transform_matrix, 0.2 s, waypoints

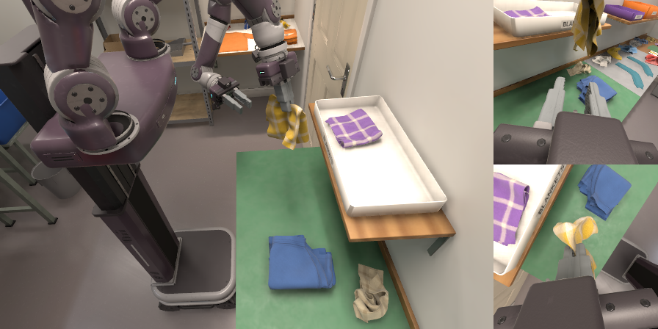R 458 -40 1233, 24 -29 -93, -76 -64 0, 3. L 337 119 1132, 66 -73 -17, -74 -67 -1, 30. Base. Camera 371 -630 1653, -4 68 -73, 100 -2 -7
right matrix: 0.597 -0.765 0.244 0.458 -0.709 -0.645 -0.286 -0.040 0.376 -0.002 -0.927 1.233; gripper: 0.003
left matrix: 0.109 -0.743 0.660 0.337 -0.137 -0.669 -0.731 0.119 0.985 -0.011 -0.175 1.132; gripper: 0.030
base: 0.000 0.000 0.000

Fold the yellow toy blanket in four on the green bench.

right matrix: 0.596 -0.765 0.243 0.458 -0.710 -0.644 -0.286 -0.039 0.375 -0.003 -0.927 1.233; gripper: 0.002
left matrix: 0.111 -0.698 0.708 0.348 -0.117 -0.716 -0.688 0.100 0.987 -0.006 -0.162 1.138; gripper: 0.033
